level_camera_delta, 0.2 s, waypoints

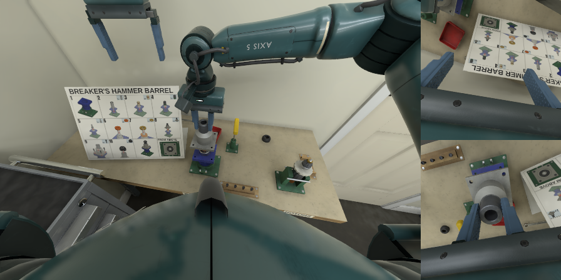R -21 307 317, 0 100 1, -98 0 18, 32. L -182 137 393, 0 100 0, -100 0 0, 110. Base. Head 0 50. Camera 544, 0 77 64, 100 0 0

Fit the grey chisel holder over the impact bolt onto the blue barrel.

R500526499500500500469 E500499
